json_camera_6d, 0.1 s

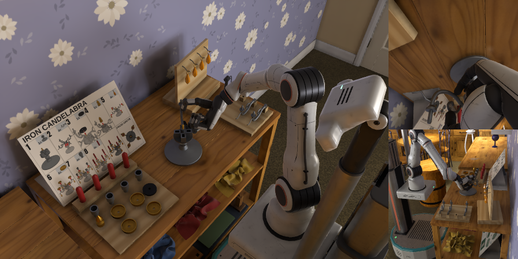R -57 -55 1471, -100 5 -1, 4 89 46, 25, tips 23 36 155, 24 101 157, 9 64 89, -15 61 80, -32 59 72. Base. Camera 1154, 1 -69 -72
{"arm": {"position": [-0.057, -0.055, 1.471], "rotation": [-0.029, -0.456, 0.889, 0.042, 0.889, 0.457], "gripper": 0.025, "thumb": [0.023, 0.036, 0.155], "index": [0.024, 0.101, 0.157], "middle": [0.009, 0.064, 0.089], "ring": [-0.015, 0.061, 0.080], "little": [-0.032, 0.059, 0.072]}, "base": [0.000, 0.000, 0.000]}

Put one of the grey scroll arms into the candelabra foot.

{"arm": {"position": [-0.057, -0.055, 1.471], "rotation": [-0.029, -0.456, 0.890, 0.042, 0.889, 0.457], "gripper": 0.031, "thumb": [0.022, 0.030, 0.159], "index": [0.022, 0.105, 0.162], "middle": [0.009, 0.061, 0.099], "ring": [-0.015, 0.059, 0.085], "little": [-0.031, 0.057, 0.076]}, "base": [0.000, 0.000, 0.000]}
